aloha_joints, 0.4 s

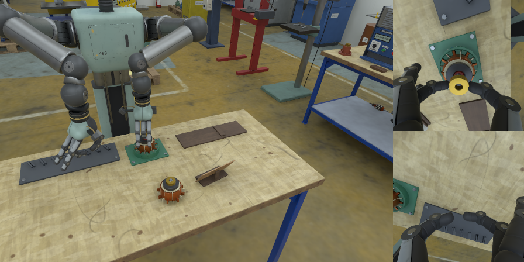R joints 117 25 -130 86 -64 26 -148, 605 -210 155, 0 0 -100, 44 -90 0, 15, tips 0 -17 129, 23 103 129, 0 15 130, -23 103 129. L joints 105 13 -111 101 -70 10 157, 492 26 104, 1 0 -100, -94 34 -1, 31, tips 0 26 129, 23 -78 145, 0 -23 130, -23 -77 145. Torso joints 752. Base. Camera 1402 -196 771, -73 38 -57, 43 90 5
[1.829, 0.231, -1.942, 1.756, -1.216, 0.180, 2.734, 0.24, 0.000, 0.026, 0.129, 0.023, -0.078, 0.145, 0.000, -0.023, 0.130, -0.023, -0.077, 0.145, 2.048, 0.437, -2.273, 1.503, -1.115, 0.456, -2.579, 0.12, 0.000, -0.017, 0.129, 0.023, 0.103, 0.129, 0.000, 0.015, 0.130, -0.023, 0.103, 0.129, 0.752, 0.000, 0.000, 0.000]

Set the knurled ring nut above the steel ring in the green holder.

[1.812, 0.226, -1.949, 1.749, -1.207, 0.163, 2.732, 0.13, 0.000, 0.020, 0.127, 0.023, -0.078, 0.145, 0.000, -0.015, 0.128, -0.023, -0.078, 0.145, 2.048, 0.437, -2.273, 1.503, -1.115, 0.456, -2.578, 0.12, 0.000, -0.017, 0.129, 0.023, 0.103, 0.129, 0.000, 0.016, 0.130, -0.023, 0.103, 0.129, 0.752, 0.000, 0.000, 0.000]
